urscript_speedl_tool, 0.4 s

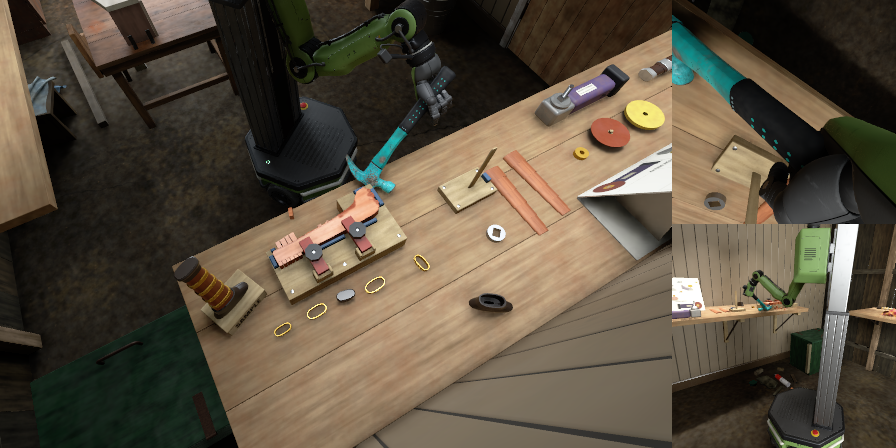R 247 637 566, 54 18 -82, 10 95 28, 0, tips 36 65 101, 20 38 68, 6 36 69, -10 35 67. Base. Camera 1623, -1 90 43, 100 1 0

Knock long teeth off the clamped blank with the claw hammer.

speedl(in_tool([0.013, 0.018, -0.041, 0.03, -0.16, -0.18]), a=5)
rq_move(255)
set_thumb([0.000, 0.000, 0.000])
set_index([0.000, 0.000, 0.000])
set_middle([0.000, 0.000, 0.000])
set_ring([-0.001, -0.002, 0.000])
set_base([0.000, 0.000, 0.000])
